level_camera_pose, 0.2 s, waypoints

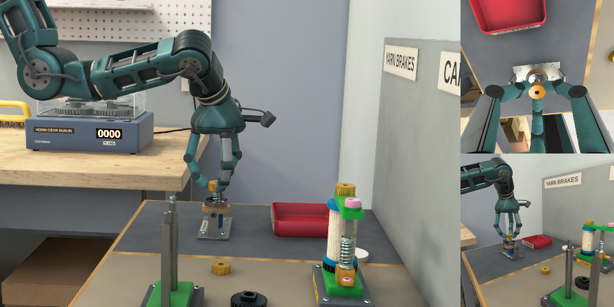R -18 273 1075, 0 100 0, -64 0 -77, 25, tips 0 -21 152, 18 10 152, -18 10 152. Camera 365, 1 20 98, 100 -3 0
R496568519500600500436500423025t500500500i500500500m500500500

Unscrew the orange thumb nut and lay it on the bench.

R496567519500600500512500401009t500513494i486492493m515491493
